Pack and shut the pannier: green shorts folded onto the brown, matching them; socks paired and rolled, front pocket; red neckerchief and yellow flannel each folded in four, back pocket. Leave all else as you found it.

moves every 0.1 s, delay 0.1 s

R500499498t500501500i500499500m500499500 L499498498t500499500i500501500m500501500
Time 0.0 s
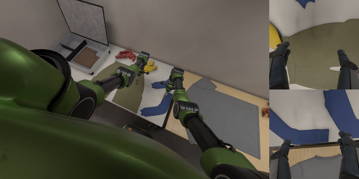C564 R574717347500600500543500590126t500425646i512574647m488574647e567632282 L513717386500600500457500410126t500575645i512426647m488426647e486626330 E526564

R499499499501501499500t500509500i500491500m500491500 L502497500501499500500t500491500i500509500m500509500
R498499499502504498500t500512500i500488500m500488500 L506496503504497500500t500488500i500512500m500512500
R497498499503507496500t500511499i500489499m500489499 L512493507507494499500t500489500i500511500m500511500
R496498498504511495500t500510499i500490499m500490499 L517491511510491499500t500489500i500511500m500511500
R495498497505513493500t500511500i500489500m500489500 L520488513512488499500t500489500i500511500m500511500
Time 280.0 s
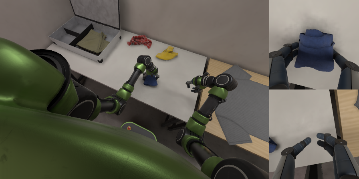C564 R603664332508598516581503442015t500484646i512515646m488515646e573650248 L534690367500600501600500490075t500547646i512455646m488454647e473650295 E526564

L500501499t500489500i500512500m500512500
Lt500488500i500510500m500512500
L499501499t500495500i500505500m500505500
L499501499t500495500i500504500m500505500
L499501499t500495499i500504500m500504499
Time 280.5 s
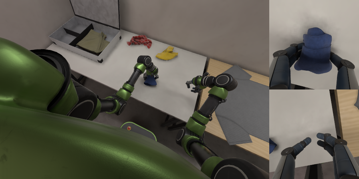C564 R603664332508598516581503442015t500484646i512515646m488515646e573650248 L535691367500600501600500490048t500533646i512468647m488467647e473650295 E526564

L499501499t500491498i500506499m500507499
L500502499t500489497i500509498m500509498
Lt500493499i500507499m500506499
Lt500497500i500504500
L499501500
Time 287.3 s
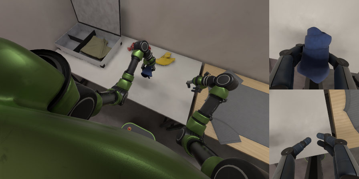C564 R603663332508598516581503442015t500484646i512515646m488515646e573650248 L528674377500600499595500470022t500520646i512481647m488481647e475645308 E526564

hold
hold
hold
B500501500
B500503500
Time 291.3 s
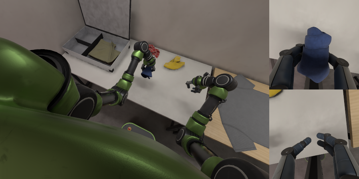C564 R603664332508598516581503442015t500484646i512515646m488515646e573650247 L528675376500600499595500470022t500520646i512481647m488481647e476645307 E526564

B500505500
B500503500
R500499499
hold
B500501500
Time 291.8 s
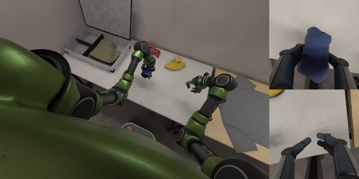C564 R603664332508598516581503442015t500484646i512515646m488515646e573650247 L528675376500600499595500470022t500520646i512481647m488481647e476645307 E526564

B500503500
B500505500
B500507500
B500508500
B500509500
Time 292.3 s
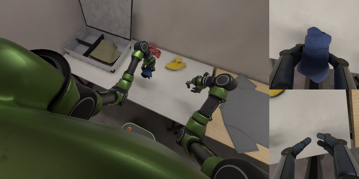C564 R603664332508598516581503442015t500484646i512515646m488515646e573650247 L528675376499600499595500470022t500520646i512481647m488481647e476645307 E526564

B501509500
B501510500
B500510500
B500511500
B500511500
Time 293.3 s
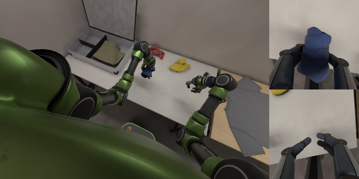C564 R603664332508598516581503442015t500484646i512515646m488515646e573650247 L528675376500600499595500470022t500520646i512481647m488481647e476645307 E526564

B500506500
B500504500
B500502500
hold
B500501500
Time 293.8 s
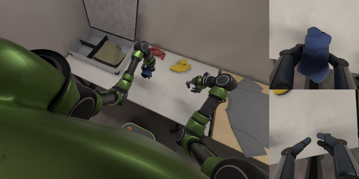C564 R603664332508598516581503442015t500484646i512515646m488515646e573650247 L528675376500600499595500470022t500520646i512481647m488481647e476645307 E526564

B500502500
B500504500
B500506500
B500507500
B500508500
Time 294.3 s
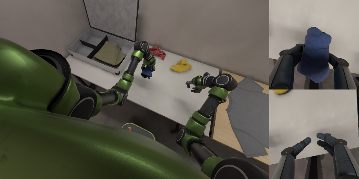C564 R603664332508598516581503442015t500484646i512515646m488515646e573650248 L528675376499600499595500470022t500520646i512481647m488481647e475645308 E526564

B501509500
B501510499
B500510499
B500510500
B500511501
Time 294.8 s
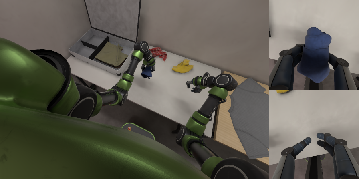C564 R603664332508598516581503442015t500484646i512515646m488515646e573650247 L528675376500600499595500470022t500520646i512481647m488481647e475645307 E526564

B501511500
B500510500
B500509500
B500509500
B501508500
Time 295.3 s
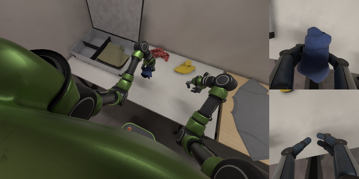C564 R603664332508598516581503442015t500484646i512515646m488515646e573650247 L528675376500600499595500470022t500520646i512481647m488481647e475645307 E526564

B500507500
B500505500
B500504500
hold
hold
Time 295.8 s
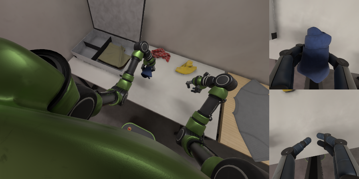C564 R603664332508598516581503442015t500484646i512515646m488515646e573650247 L528675376500600499595500470022t500520646i512481647m488481647e476645307 E526564

B500501500
B500503500
B500505500
B500506500
B500507500
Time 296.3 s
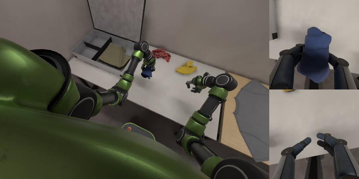C564 R603664332508598516581503442015t500484646i512515646m488515646e573650248 L527675377499600499595500470022t500520646i512481647m488481647e475645308 E526564

B501508500
B501509500
B500510500
B500511500
B500511500
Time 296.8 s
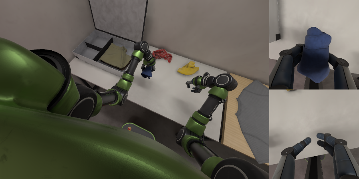C564 R603664332508598516581503442015t500484646i512515646m488515646e572650247 L527675376499600499595500470022t500520646i512481647m488481647e475645307 E526564

B501511500
B500510500
B500510500
B500509500
B501508500
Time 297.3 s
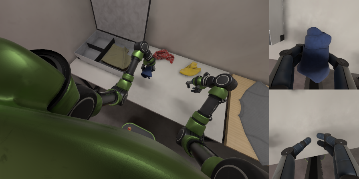C564 R603664332508598516581503442015t500484646i512515646m488515646e573650247 L528675376500600499595500470022t500520646i512481647m488481647e475645307 E526564

B500507500
B500506500
B500505500
B500503500
hold
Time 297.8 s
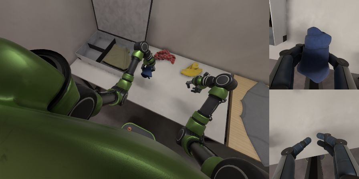C564 R603664332508598516581503442015t500484646i512515646m488515646e573650247 L528675376500600499595500470022t500520646i512481647m488481647e476645307 E526564

L500499499 B500501500
B500502500
B500504500
B501505500
B501506500
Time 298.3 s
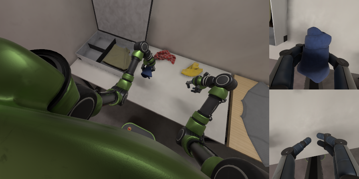C564 R603664332508598516581503442015t500484646i512515646m488515646e573650248 L527675377499600499595500470022t500520646i512481647m488481647e475645308 E526564

B500507500
B500509500
B500510499
B500510499
B500510500
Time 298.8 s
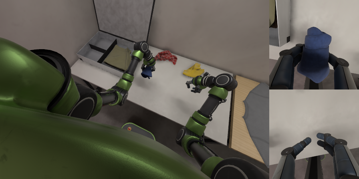C564 R603664332508598516581503442015t500484646i512515646m488515646e573650247 L528675376500600499595500470022t500520646i512481647m488481647e475645308 E526564

B501511501
B501511500
B500511500
B500510500
B500509500
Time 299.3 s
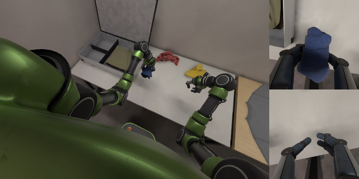C564 R603664332508598516581503442015t500484646i512515646m488515646e573650247 L528675376500600499595500470022t500520646i512481647m488481647e476645307 E526564

B500508500
B500507500
B501505500
B501504500
hold
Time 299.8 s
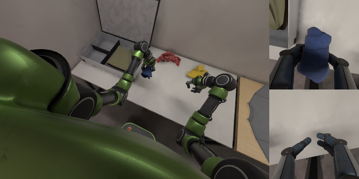C564 R603664332508598516581503442015t500484646i512515646m488515646e573650247 L528675377500600499595500470022t500520646i512481647m488481647e476645308 E526564

hold
B500501500
B500503500
B500504500
B500505500
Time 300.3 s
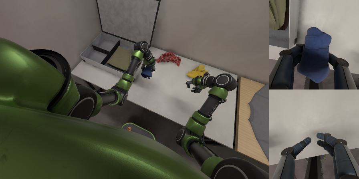C564 R603664332508598516581503442015t500484646i512515646m488515646e572650248 L527675377499600500595500470022t500520646i512481647m488481647e475645308 E526564

B500507500
B500509500
B500509500
B500510500
B500510500
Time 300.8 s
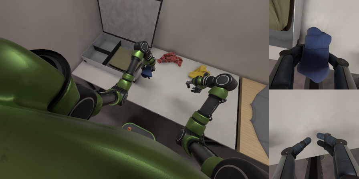C564 R603664332508598516581503442015t500484646i512515646m488515646e573650247 L528675376500600499595500470022t500520646i512481647m488481647e476645307 E526564

B500511500
B501511500
B501511500
B500510500
B500509500
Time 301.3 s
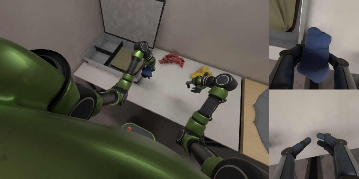C564 R603664332508598516581503442015t500484646i512515646m488515646e573650247 L528675376500600499595500470022t500520646i512481647m488481647e476645307 E526564

B500508500
B500507500
B500506500
B500504500
B500503500
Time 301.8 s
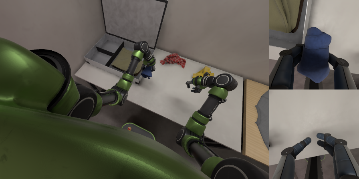C564 R603664332508598516581503442015t500484646i512515646m488515646e573650247 L528675376500600499595500470022t500520646i512481647m488481647e476645308 E526564

hold
hold
B500502500
B500504500
B501505500
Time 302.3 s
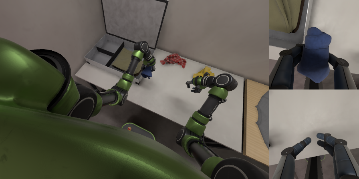C564 R603664332508598516581503442015t500484646i512515646m488515646e572650248 L527675377499600500595500470022t500520646i512481647m488481647e475645308 E526564

B501506500
B500508500
B500509500
B500510500
B500510500
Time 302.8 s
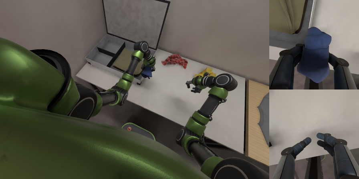C564 R603664332508598516581503442015t500484646i512515646m488515646e573650248 L528675377500600499595500470022t500520646i512481647m488481647e475645308 E526564

B500511500
B501511500
B501511500
B500510500
B500510500
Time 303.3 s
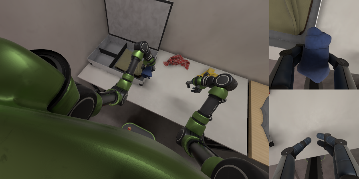C564 R603664332508598516581503442015t500484646i512515646m488515646e573650247 L528675376500600499595500470022t500520646i512481647m488481647e476645307 E526564

B500509500
B500508500
B500506500
B500505500
B500504500
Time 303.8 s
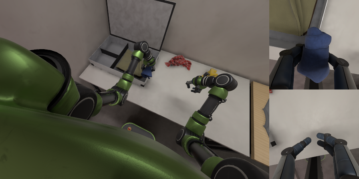C564 R603664332508598516581503442015t500484646i512515646m488515646e573650247 L528675376500600499595500470022t500520646i512481647m488481647e476645307 E526564

hold
hold
hold
B501501500
B501502500
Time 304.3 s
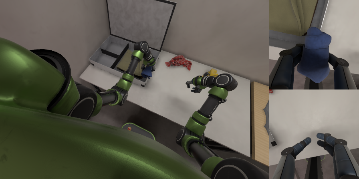C564 R603664332508598516581503442015t500484646i512515646m488515646e573650248 L528675377500600499595500470022t500520646i512481647m488481647e475645308 E526564

B500503500
B500503500
B500504500
B500504500
B500505500
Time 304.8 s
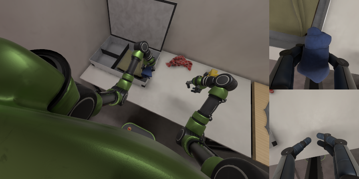C564 R603664332508598516581503442015t500484646i512515646m488515646e573650247 L528675376500600499595500470022t500520646i512481647m488481647e476645307 E526564

B500505500
B500506499
B500507500
B500508500
B500508500
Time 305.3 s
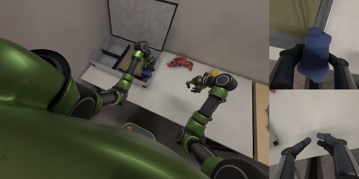C564 R603664332508598516581503442015t500484646i512515646m488515646e573650247 L527675377499600499595500470022t500520646i512481647m488481647e476645308 E526564

B500508500
B501509500
B501510500
B500510500
B500510500
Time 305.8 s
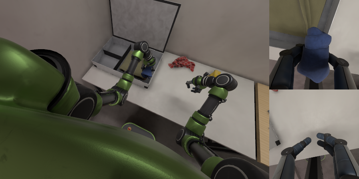C564 R603664332508598516581503442015t500484646i512515646m488515646e573650247 L528675377499600499595500470022t500520646i512481647m488481647e476645307 E526564

B500511500
B501512500
B500512500
B500513500
B500513500
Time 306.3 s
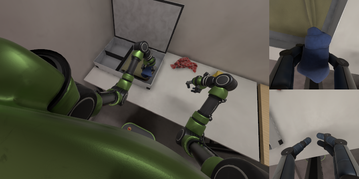C564 R603664332508598516581503442015t500484646i512515646m488515646e573650247 L528675376499600499595500470022t500520646i512481647m488481647e475645307 E526564

B501514500
B501514500
B501515500
B500515500
B500515500
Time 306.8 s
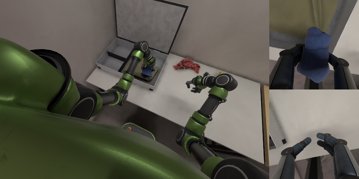C564 R603664332508598516581503442015t500484646i512515646m488515646e573650247 L528675377500600499595500470022t500520646i512481647m488481647e476645307 E526564

B500515500
B501516500
B501517500
B501517500
B500517500
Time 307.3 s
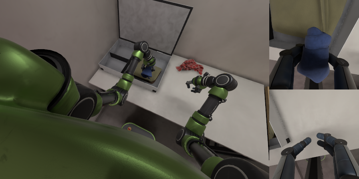C564 R603664332508598516581503442015t500484646i512515646m488515646e573650247 L528675377499600499595500470022t500520646i512481647m488481647e476645307 E526564

B500517500
B500517500
B501517500
B501518500
B501518500
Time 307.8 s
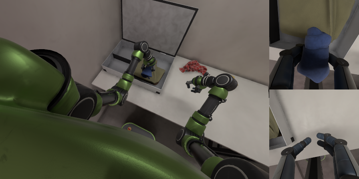C564 R603664332508598516581503442015t500484646i512515646m488515646e573650248 L528675377500600499595500470022t500520646i512481647m488481647e475645308 E526564

B500518499
B501518500
B501519500
B501519500
B500519500
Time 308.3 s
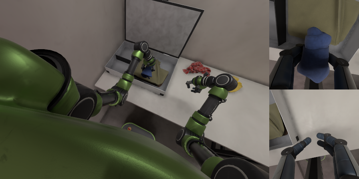C564 R603664332508598516581503442015t500484646i512515646m488515646e573650248 L528675377500600499595500470022t500520646i512481647m488481647e475645308 E526564

B500519500
B500519500
B501518500
B501518500
B501519500
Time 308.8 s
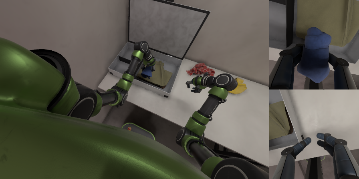C564 R603664332508598516581503442015t500484646i512515646m488515646e574650247 L528675377500600499595500470022t500520646i512481647m488481647e476645307 E526564

B500519500
B500519500
B501518500
B501518500
B501518500
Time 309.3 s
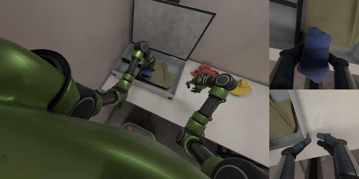C564 R603664332508598516581503442015t500484646i512515646m488515646e574650247 L528675377500600499595500470022t500520646i512481647m488481647e477645307 E526564

B500519500
B500518500
R499499499 B500518500
B501517500
B501517500
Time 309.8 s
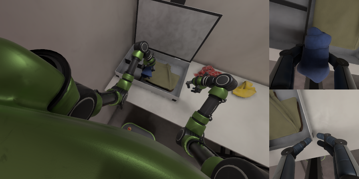C564 R603664332508598516581503442015t500484646i512515646m488515646e573650248 L528675377500600499595500470022t500520646i512481647m488481647e476645308 E526564

B501517500
B500517500
B500516500
B500516500
B501516500
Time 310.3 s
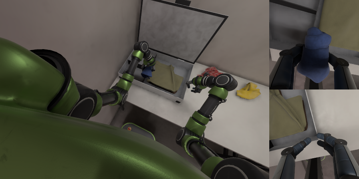C564 R603664332508598516581503442015t500484646i512515646m488515646e574650247 L528675376500600499595500470022t500520646i512481647m488481647e476645307 E526564

B501515499
B501515500
B500515500
B500514500
B500513500
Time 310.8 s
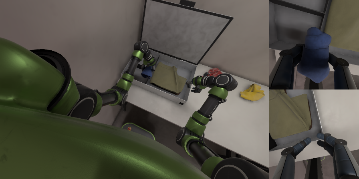C564 R603664332508598516581503442015t500484646i512515646m488515646e573650247 L528675376500600499595500470022t500520646i512481647m488481647e476645307 E526564

B501513500
B500513500
B500512500
B500512500
B501512500
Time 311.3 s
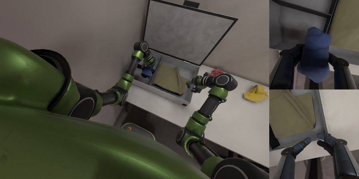C564 R603664332508598516581503442015t500484646i512515646m488515646e573650247 L528675376500600499595500470022t500520646i512481647m488481647e476645307 E526564

B501511500
B500510500
B500509500
B500509500
B501509500
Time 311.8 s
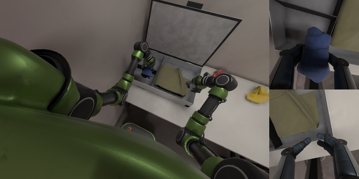C564 R603664332508598516581503442015t500484646i512515646m488515646e573650247 L528675376500600499595500470022t500520646i512481647m488481647e476645307 E526564

B500508500
B500507500
B500507500
B500507500
B500506500
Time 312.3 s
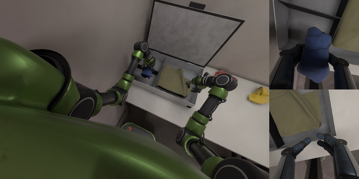C564 R603664332508598516581503442015t500484646i512515646m488515646e573650247 L528675377500600499595500470022t500520646i512481647m488481647e476645307 E526564

B500504500
B501504500
B500504500
hold
B500502500
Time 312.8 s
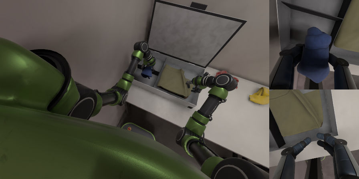C564 R603664332508598516581503442015t500484646i512515646m488515646e573650247 L528675376500600499595500470022t500520646i512481647m488481647e475645307 E526564

hold
B500502500
hold
hold
hold
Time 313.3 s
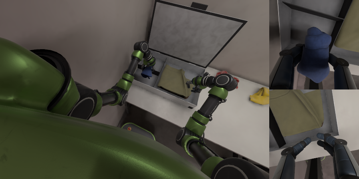C564 R603664332508598516581503442015t500484646i512515646m488515646e573650247 L528675376500600499595500470022t500520646i512481647m488481647e476645307 E526564

hold
L501503501
L501509503
L502516505500501500500
L502521506
L503525507501502500500
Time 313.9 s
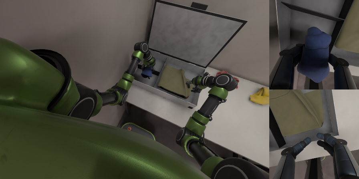C564 R603664332508598516581503442015t500484646i512515646m488515646e573650248 L528678378499600499595500469022t500520646i512481647m488481647e476645308 E526564

L503528506501502499500
L502529505501502499500
L501530503
L500531502500502500500
L500532502
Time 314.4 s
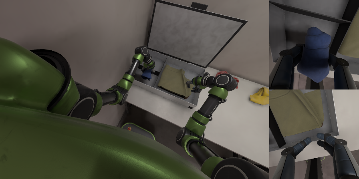C564 R603664332508598516581503442015t500484646i512515646m488515646e573650247 L529689380500600500594500467022t500520646i512481647m488481647e476644308 E526564

L499531501
L498530501501501500500
L494529502
L490527504
L486523506
